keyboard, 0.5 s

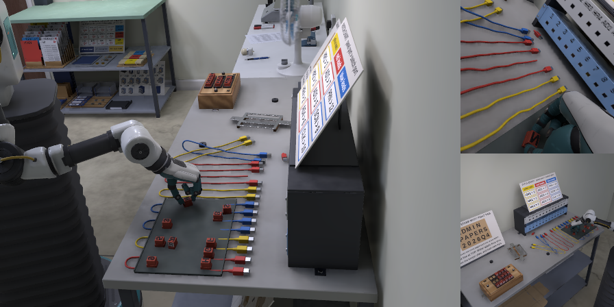R -161 702 1048, 0 100 0, 93 0 37, 8, tips 15 30 124, 16 63 126, 7 43 74, -10 40 66, -21 39 59. Base. Camera 1570, -3 48 88, 100 7 0

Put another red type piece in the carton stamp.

> r14 x8 thumb 1 6 -2 index 0 -4 -2 middle 0 0 -3 ring 0 -1 -3 little 1 0 -3
